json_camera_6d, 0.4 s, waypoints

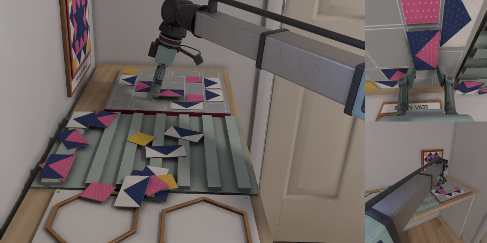R -78 -97 1259, -29 86 41, -1 43 -90, 50. Base. Camera 510, 4 -90 -44
{"arm": {"position": [-0.078, -0.097, 1.259], "rotation": [0.956, 0.269, 0.117, -0.009, 0.428, -0.904], "gripper": 0.050}, "base": [0.000, 0.000, 0.000]}

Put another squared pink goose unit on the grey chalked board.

{"arm": {"position": [-0.078, -0.094, 1.262], "rotation": [0.956, 0.268, 0.122, -0.006, 0.430, -0.903], "gripper": 0.046}, "base": [0.000, 0.000, 0.000]}
